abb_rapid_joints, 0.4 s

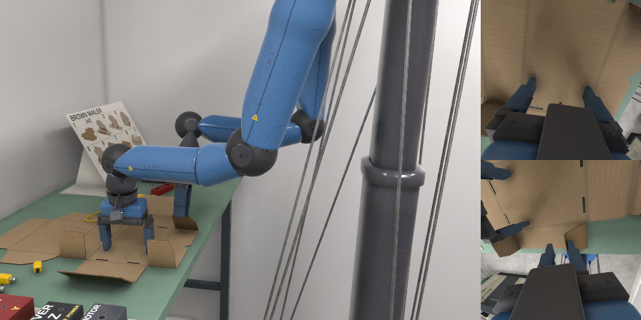R joints -21 -7 103 14 -90 22, 376 -43 70, 3 26 -96, 0 -96 -26, 29. L joints -16 10 76 9 -83 -73, 475 68 17, 1 -16 -99, -100 -4 0, 94. Torso joints 823. Base. Camera 74 984 478, 14 -96 -24, -99 -15 3
T_ROB_R: MoveAbsJ [-21.1,-6.5,103.4,13.8,-90.0,21.8], vmax, fine, tool0;
T_ROB_R: g_MoveTo 28.7;
T_ROB_L: MoveAbsJ [-15.7,9.8,75.8,9.1,-82.9,-73.0], vmax, fine, tool0;
T_ROB_L: g_MoveTo 93.7;
Set_torso [823.4];
Set_base [0.0,0.0,0.0];

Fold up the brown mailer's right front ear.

T_ROB_R: MoveAbsJ [-17.5,-5.5,93.0,24.1,-80.8,15.0], vmax, fine, tool0;
T_ROB_R: g_MoveTo 31.1;
T_ROB_L: MoveAbsJ [-15.5,10.0,73.2,9.5,-80.4,-73.7], vmax, fine, tool0;
Set_torso [822.5];
Set_base [0.1,-0.1,0.0];
